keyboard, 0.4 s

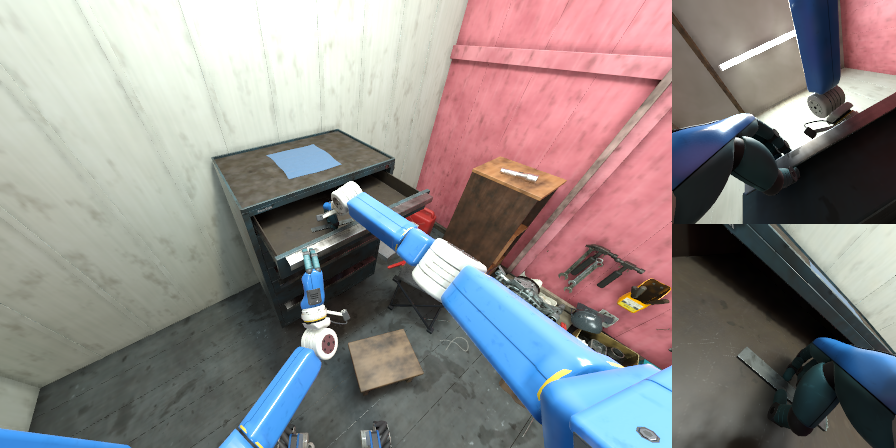R -17 555 616, 0 100 0, -35 0 94, 8, tips 17 31 106, 18 63 108, 7 45 62. L -75 486 416, -25 -2 97, -1 100 2, 12, tips 16 -34 123, 22 -61 125, 5 -62 125. Base. Head -2 41. Camera 1404, 0 66 75, 100 0 0

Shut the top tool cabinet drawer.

R> r42 z14 thumb -1 -8 0 index -1 9 -1 middle 0 -1 5 L> x12
